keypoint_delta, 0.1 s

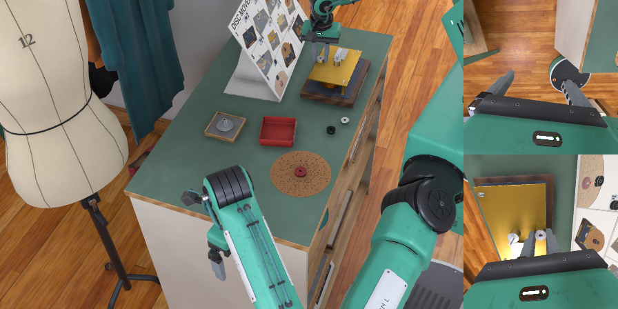R 184 1121 1427, 1 100 0, -96 1 27, 23. L -73 985 633, 0 100 0, 57 0 82, 110. Base. Camera 1209, -6 73 68, 100 9 0

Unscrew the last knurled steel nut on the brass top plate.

R501500500477500516521499484 L500500500501501499501500499 B500500500
